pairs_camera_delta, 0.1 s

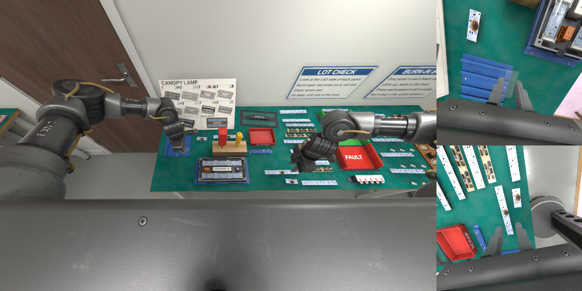R 350 97 678, 0 48 88, 1 88 -48, 27. L -189 19 790, 0 48 88, 4 88 -48, 24. Base. Camera 783, 0 -48 -88

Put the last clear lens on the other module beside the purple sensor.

R: position x=+0 y=+0 z=+0 | L: position x=+40 y=+36 z=-20 rotation rx=-0.3 ry=+0.3 rz=+0.6 grip=-4 | base forward=+0 left=+0 turn_left=+0.0
